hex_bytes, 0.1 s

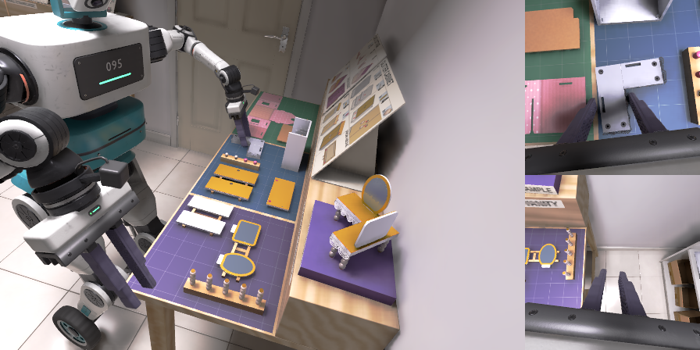R -123 443 272, 44 88 -15, -37 2 -93, 26. L 28 624 1090, 34 94 -5, -15 0 -99, 66. Base. Camera 1441, 9 59 80, 99 -15 0

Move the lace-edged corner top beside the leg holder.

800800800800800800CCF800800800800800800AA3800800800
